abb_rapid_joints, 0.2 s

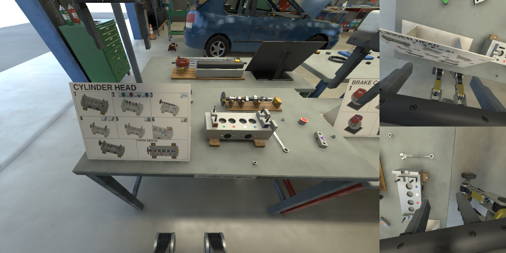R joints 149 67 -124 107 -64 104 -69, 359 -340 336, 0 0 -100, -97 -26 0, 50. L joints 134 25 -117 70 -52 98 -141, 487 166 390, 0 0 -100, 0 -100 0, 110. Torso joints 425. Base. Head 0 47. Camera 118 0 478, 68 0 -73, 0 -100 0
T_ROB_R: MoveAbsJ [148.9,67.4,-124.4,107.1,-64.0,104.3,-68.7], vmax, fine, tool0;
T_ROB_R: g_MoveTo 49.8;
T_ROB_L: MoveAbsJ [133.5,24.8,-116.9,70.2,-51.8,98.4,-141.3], vmax, fine, tool0;
T_ROB_L: g_MoveTo 110.0;
Set_torso [425.4];
Set_base [0.0,0.0,0.0];
Set_head [0.0,47.0];

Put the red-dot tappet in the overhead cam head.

T_ROB_R: MoveAbsJ [148.3,66.7,-124.5,106.5,-64.0,103.9,-69.0], vmax, fine, tool0;
T_ROB_L: MoveAbsJ [133.0,24.5,-117.0,69.2,-51.9,98.5,-141.9], vmax, fine, tool0;
Set_base [24.8,0.4,2.0];
